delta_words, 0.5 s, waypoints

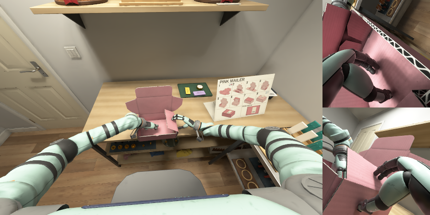R 92 595 368, -83 54 13, -45 -78 43, 60, tips 13 2 104, 18 74 106, 3 74 105. L -70 662 364, -3 96 28, -99 0 -11, 47, tips 12 -10 104, 18 -69 105, 3 -69 105. Base. Head -4 49. Camera 678, 0 77 64, 100 0 0

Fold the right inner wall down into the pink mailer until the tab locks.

R left 11 down 3 near 2 tipaway 6 ccw 13 tipright 14 open 5t499499500i500504500m500504500 L down 9 tipleft 2 open 5t500500500i503490501m500500500 B500500500 E501500
